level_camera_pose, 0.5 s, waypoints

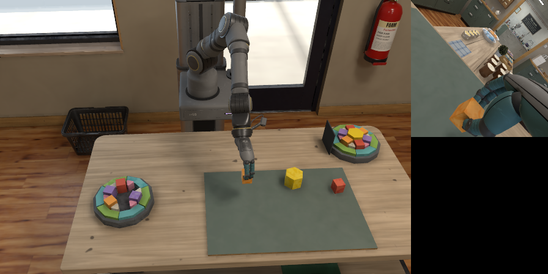R 122 858 816, 1 100 -6, 8 -7 -99, 26, tips 13 19 104, 20 58 105, 5 57 106. Base. Camera 974, -1 66 76, 100 1 0
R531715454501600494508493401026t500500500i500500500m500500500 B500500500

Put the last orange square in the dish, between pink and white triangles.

R478715451497600495459495409011t501512497i500494499m500493498
